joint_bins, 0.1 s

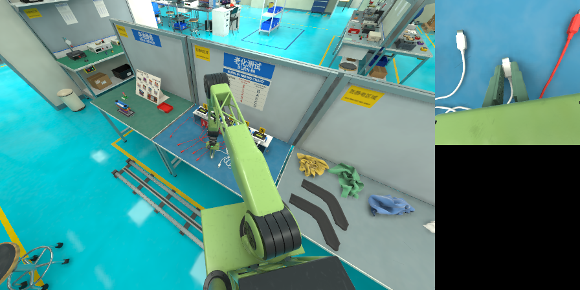R joints -5 77 97 -160 -36 4, 719 109 5, -48 16 -86, 32 95 0, 15. Torso joints 973. Base. Head -10 52. Camera 14 182 1088, 61 -11 -79, -17 -99 0

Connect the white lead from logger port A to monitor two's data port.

128 125 130 131 127 129 0 128 128 128 128 128 128
